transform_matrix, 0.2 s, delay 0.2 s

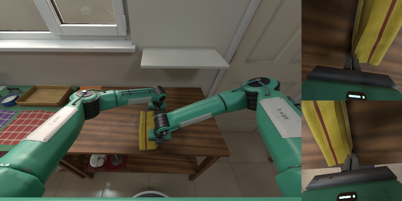R 444 -38 28, 6 8 -100, 1 -100 -8, 4. L 658 -34 23, 10 7 -99, -1 100 7, 4. Base. Head 0 45. Camera 138 -1 680, 70 0 -71, 0 -100 0
right matrix: 0.998 0.014 0.060 0.444 0.009 -0.997 0.076 -0.038 0.061 -0.075 -0.995 0.028; gripper: 0.004
left matrix: -0.995 -0.015 0.096 0.658 -0.008 0.998 0.068 -0.034 -0.097 0.067 -0.993 0.023; gripper: 0.004
base: 0.000 0.000 0.000
head: 0.000 0.785

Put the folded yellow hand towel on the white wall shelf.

right matrix: 0.998 0.032 0.058 0.434 0.027 -0.997 0.074 -0.026 0.060 -0.072 -0.996 0.063; gripper: 0.007
left matrix: -0.995 -0.027 0.096 0.648 -0.020 0.997 0.070 -0.019 -0.097 0.068 -0.993 0.058; gripper: 0.006
